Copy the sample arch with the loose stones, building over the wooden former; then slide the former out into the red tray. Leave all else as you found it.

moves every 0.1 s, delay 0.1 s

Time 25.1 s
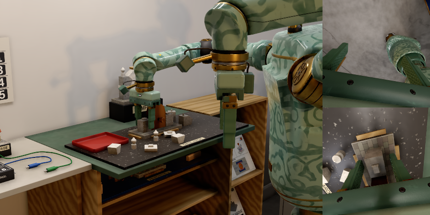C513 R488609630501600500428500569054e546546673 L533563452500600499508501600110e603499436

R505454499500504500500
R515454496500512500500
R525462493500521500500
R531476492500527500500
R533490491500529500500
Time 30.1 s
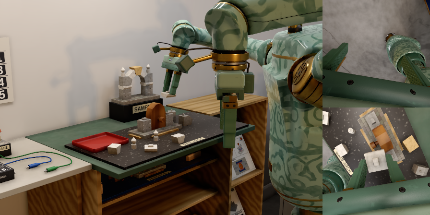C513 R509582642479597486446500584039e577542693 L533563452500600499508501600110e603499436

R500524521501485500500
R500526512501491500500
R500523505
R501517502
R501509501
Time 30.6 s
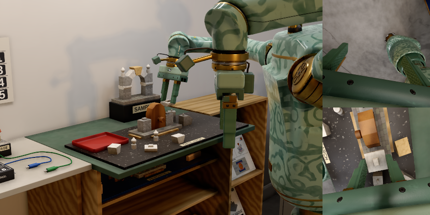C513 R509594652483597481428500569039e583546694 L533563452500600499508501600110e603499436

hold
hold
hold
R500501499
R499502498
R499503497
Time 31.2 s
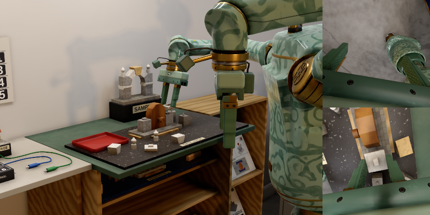C513 R509596652483597482428500569039e583546694 L533563452500600499508501600110e603499436

R498503497
R499504497499500500500
R499505498
R499505499
R500505500
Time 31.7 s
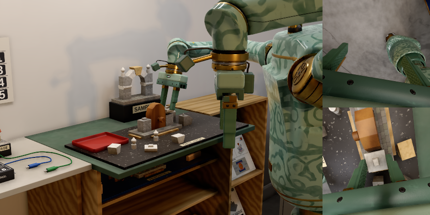C513 R508599650483597481428501569039e582547694 L533563452500600499508501600110e603499436

R501505500
R501504500
R500502500
R500502500
hold
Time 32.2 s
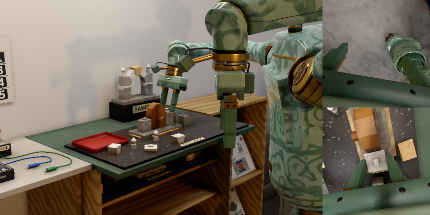C513 R508600650482597481428501569039e582547694 L533563452500600499508501600110e603499436

R500500500
hold
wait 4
R500500500500500500521
hold
hold
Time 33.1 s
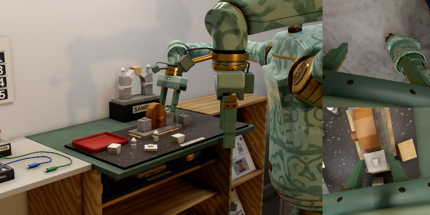C513 R508601651483597481428501569060e582547694 L533563452500600499508501600110e603499436

hold
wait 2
R500485498
R499471493501502499500
R496465479502507498500
R492468463503512497500
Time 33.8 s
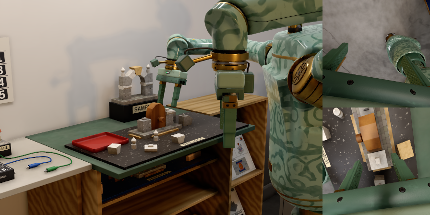C513 R507593649483597482430501571060e580546694 L533563452500600499508501600110e603499436

R489480449504517495500
R487492441504520494500
R487499438503521494500
R488500438503521494500
R489501438503522494500
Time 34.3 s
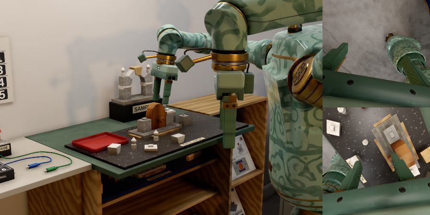C513 R501586621488599494456501590060e556542682 L533563452500600499508501600110e602499436

R489502438502521494500
R489506442501519494500
R490511448501517494500
R493520462500513496500
R496528475500509498500
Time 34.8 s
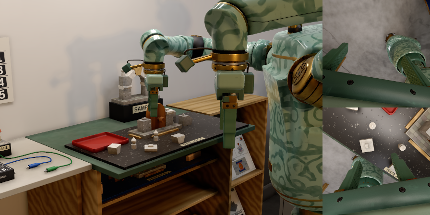C513 R495590591499600501490499599060e533542655 L533563452500600499508501600110e602499436

R498531488499505499500
R499527495
R500515500
R501505500
R501500500
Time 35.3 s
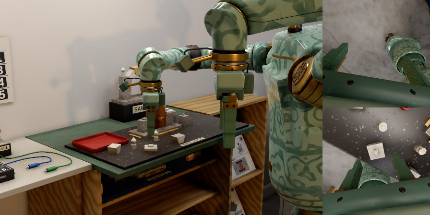C513 R494602586501600500496500600060e530550649 L533563452500600499508501600110e603499436

hold
R500501501
R501509500
R501518500
R501522500
R501521500
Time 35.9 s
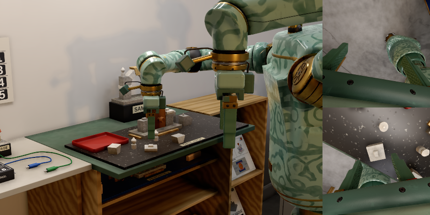C513 R494606586501600500496500600060e530552649 L533563452500600499508501600110e603499436

R500519500
R501516500
R500512500
R501509500
R500505500
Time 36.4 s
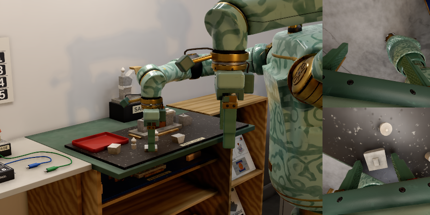C513 R495615586501600500496500600060e530558649 L533563452500600499508501600110e603499436

hold
hold
R501499500
R501499500500500500472
hold
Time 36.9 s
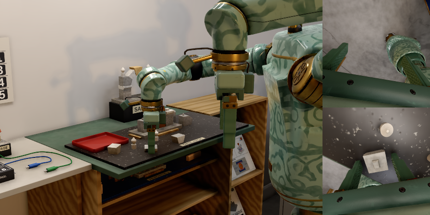C513 R495617586501600500496500600060e531559649 L533563452500600499508501600110e603499436

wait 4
R500499500500500500490
R500498500
R501489501500499500500
R501479504500497500500
R498470514500493500500
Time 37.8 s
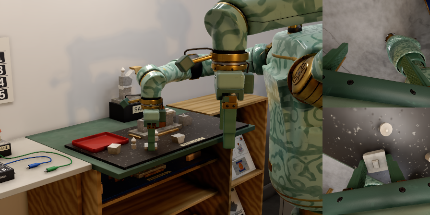C513 R495614586500600500495500600040e530558649 L533563452500600499508501600110e603499436

R496467525500488500500
R493471538500481500500
R492478547501476500500
R491483550501474500500
R491486548501475500500
